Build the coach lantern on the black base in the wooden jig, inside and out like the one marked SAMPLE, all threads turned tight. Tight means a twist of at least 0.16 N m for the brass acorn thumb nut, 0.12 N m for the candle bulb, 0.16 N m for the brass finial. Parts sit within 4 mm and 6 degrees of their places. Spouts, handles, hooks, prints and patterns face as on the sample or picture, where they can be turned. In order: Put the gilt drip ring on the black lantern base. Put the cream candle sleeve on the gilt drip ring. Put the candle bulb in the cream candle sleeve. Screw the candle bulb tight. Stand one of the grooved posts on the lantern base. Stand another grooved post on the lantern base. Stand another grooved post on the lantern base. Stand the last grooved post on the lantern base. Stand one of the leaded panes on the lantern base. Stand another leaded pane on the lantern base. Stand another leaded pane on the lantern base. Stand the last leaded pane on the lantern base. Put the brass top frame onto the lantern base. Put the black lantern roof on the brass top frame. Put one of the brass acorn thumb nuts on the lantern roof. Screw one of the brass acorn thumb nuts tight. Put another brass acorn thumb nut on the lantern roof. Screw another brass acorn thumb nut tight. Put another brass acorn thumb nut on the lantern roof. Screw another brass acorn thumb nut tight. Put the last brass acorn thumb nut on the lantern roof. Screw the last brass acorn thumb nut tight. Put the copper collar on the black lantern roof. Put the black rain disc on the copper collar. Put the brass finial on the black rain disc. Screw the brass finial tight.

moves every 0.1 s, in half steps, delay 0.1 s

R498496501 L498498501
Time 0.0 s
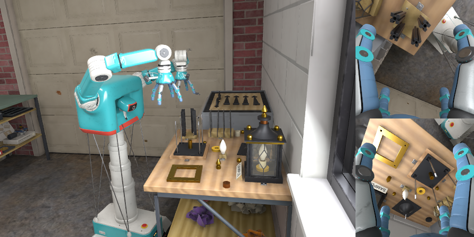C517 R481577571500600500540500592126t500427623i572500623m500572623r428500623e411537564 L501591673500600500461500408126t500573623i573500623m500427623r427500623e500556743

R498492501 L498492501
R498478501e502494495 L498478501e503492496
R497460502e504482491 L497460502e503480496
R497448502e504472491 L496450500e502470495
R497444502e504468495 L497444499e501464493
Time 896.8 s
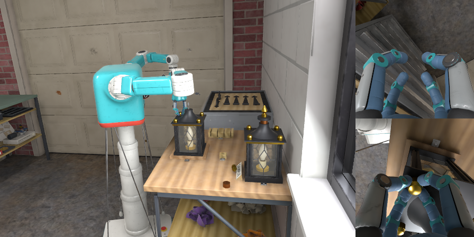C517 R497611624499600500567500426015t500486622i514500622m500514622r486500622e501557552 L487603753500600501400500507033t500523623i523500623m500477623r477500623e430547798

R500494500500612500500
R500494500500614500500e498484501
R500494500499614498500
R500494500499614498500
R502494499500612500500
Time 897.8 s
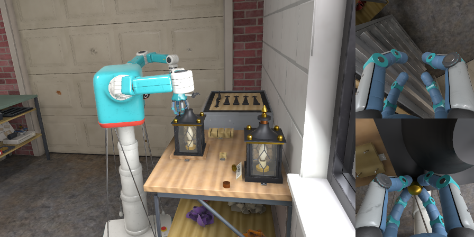C517 R497611624500600500402500479015t500486621i514500622m500514622r486500622e501554552 L487603753500600501400500507033t500523623i523500623m500477623r477500623e430547798

R499492498500614500500e498484504
R499494498500614500500
R499492498500612500500
R499492498500612500500m499466472
R499492498500606500500
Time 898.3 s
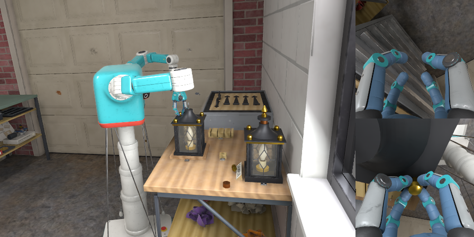C517 R497611624500600500432500573015t500486621i514500622m500514622r486500622e501552552 L487603753500600501400500507033t500523623i523500623m500477623r477500623e430548798

R499492498500566500500
R499492498500524500500
hold
hold
Rt500519488i471501480m499472481r528501480
R499492498500496500500t500507497i489500495m500489495r511500495
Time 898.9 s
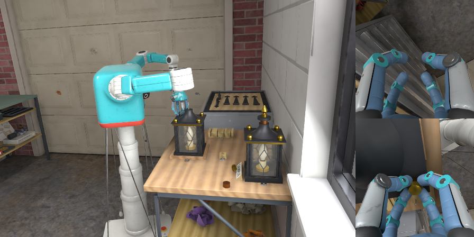C517 R497611624500600500466500594015t500486621i515500622m500514622r486500622e501552552 L487603753500600501400500507033t500523623i523500623m500477623r477500623e430547798

Rt500499500i501500500m500501500r499500500
R499494498500494500500t500498500i502500500m500502500r498500500
R499496498500482500500t500497499i502500499m500502499r497500499
R497498500500466500500t500496499i503500499m500503499r497500499
R497500500500434500500t500495501i505500500m500505500r494500500
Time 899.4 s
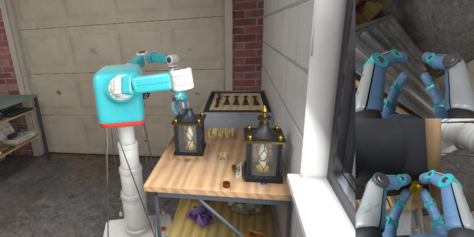C517 R497611624500600500457500590022t500483622i518500623m500518623r483500622e501551552 L487603753500600501400500507033t500523623i523500623m500477623r477500623e430547798

R497500500500404500500i505500500m500506500e501502504
R498498501500390500500t500497502i504500501m500504501r496500501
R498498501499386498500t500498501
R497498500500386500500
R499496498500386500500r499500500
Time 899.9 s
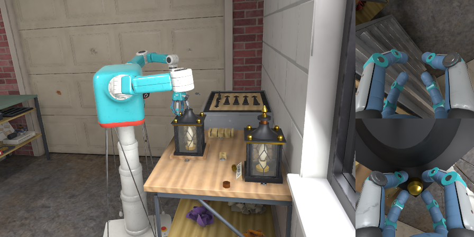C517 R497611624500600500402500521032t500477623i523500623m500523623r478500623e501553553 L487603753500600501400500507033t500523623i523500623m500477623r477500623e430547798

R499498498500386500500
R497498500500386500500
R498498501502388499500e499498498
R500498500502388499500
R499496498500386500500
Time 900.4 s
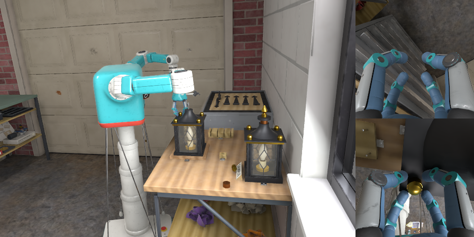C517 R497611624500600500432500427033t500477623i523500623m500524623r477500623e501554552 L487603753500600501400500507033t500523623i523500623m500477623r477500623e430547798

R497496500500386500500
R498498501500386500500
R500498500499386498500
R499498498499388498500
R497498500500388500500
